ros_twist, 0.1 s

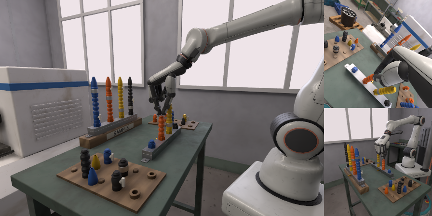R 446 205 973, 0 0 -100, 79 61 0, 0, tips 21 57 177, 24 74 179, 9 62 100, -14 57 89, -30 56 80. Base. Camera -11 609 1108, 73 -65 -20, -66 -75 1

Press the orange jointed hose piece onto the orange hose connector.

twist: {linear: {x: 0.000, y: 0.003, z: -0.027}, angular: {x: 0.00, y: 0.00, z: 0.00}}
gripper: {position: 0.000}
thumb: {thumb_x: 0.000, thumb_y: 0.000, thumb_z: 0.000}
index: {index_x: 0.000, index_y: 0.000, index_z: 0.000}
middle: {middle_x: 0.000, middle_y: 0.000, middle_z: 0.000}
ring: {ring_x: 0.000, ring_y: 0.000, ring_z: 0.000}
little: {little_x: 0.000, little_y: 0.000, little_z: 0.000}
cmd_vel: {linear: {x: 0.000, y: 0.000}, angular: {z: 0.00}}
